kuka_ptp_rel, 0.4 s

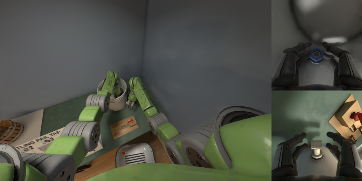R joints -16 4 39 58 140 137 -1, 480 -36 72, -18 15 -97, -82 52 23, 55, tips 18 -36 147, 18 35 147, -18 36 146, -18 -36 147. L joints -10 42 17 20 149 128 -64, 536 54 67, -43 -18 -89, 81 -50 -30, 27, tips 18 21 147, 18 -21 146, -18 -23 147, -18 23 147. Torso joints 719. Base. Camera 107 -11 816, 57 -9 -82, -15 -99 0

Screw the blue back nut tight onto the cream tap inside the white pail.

R: PTP_REL {A1 -23.16, A2 -15.53, A3 -4.77, A4 20.16, A5 -24.28, A6 -27.48, A7 33.73}
R: GRIP(55.3)
L: PTP_REL {A1 0.01, A2 0.71, A3 -0.84, A4 -0.21, A5 0.25, A6 -0.41, A7 0.19}
L: GRIP(26.9)
